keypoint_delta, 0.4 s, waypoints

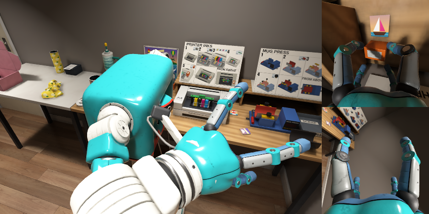R 127 209 216, 80 10 59, 57 -41 -71, 126, tips 0 -73 123, 72 0 123, 0 72 123, -72 0 123. L 74 773 1454, 28 96 -8, -89 23 -40, 70, tips 0 42 123, 41 0 123, 0 -42 124, -42 0 124. Base. Camera 1665, -1 58 81, 100 1 0

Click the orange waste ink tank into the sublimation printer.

R500500500499501500500501500t500500500i500500500 L506523498498502499505499504t500500500i500500500m500500500r500500500 B500500500
